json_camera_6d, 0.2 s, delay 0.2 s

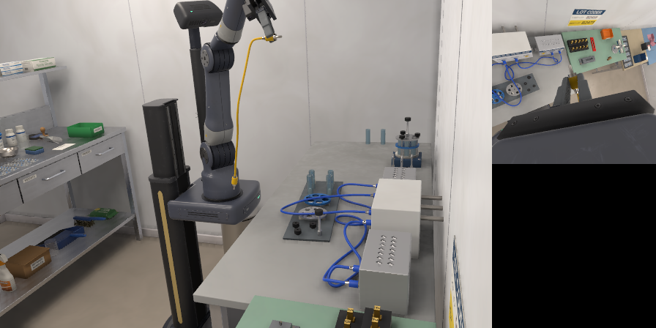R 64 -338 1174, 27 91 -32, -37 -21 -90, 16. Base. Camera 692, -9 -95 -31
{"arm": {"position": [0.064, -0.338, 1.174], "rotation": [0.888, -0.361, -0.284, -0.374, -0.209, -0.903], "gripper": 0.016}, "base": [0.000, 0.000, 0.000]}

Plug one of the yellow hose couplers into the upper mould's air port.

{"arm": {"position": [0.064, -0.339, 1.175], "rotation": [0.889, -0.360, -0.283, -0.374, -0.211, -0.903], "gripper": 0.000}, "base": [0.000, -0.023, 0.000]}
